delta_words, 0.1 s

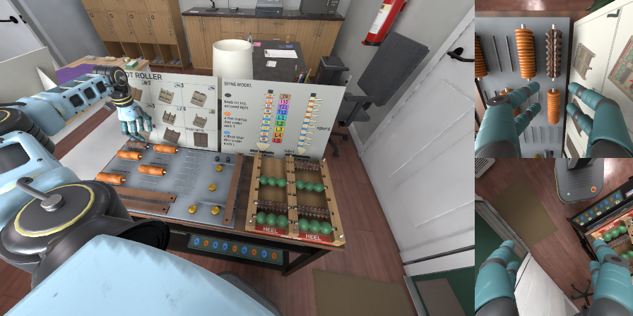R 397 286 -22, 0 100 0, -74 0 67, 112, tips 19 -66 131, 19 66 131, -19 66 131, -19 -66 131. L -387 446 525, 1 100 -1, 17 1 99, 41, tips 19 29 131, 19 -28 131, -19 -28 131, -19 28 131. Base. Head 33 49. Camera 549, 0 75 66, 100 0 0

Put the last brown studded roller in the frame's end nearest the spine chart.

R right 0 L left 55 down 14 away 10 tipleft 1 open 1t500500500i500500500m500500500r500500500 B500500500
